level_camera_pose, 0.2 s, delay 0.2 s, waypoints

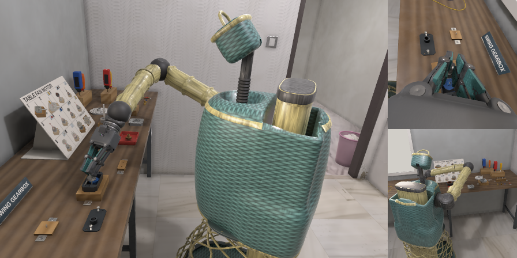R -319 497 795, -28 65 -71, -93 -1 36, 11. Base. Camera 1397, 2 38 92, 100 -6 0
R420624449472565429407499536011 B500500500

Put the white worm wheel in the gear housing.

R420626449471564429407499537000
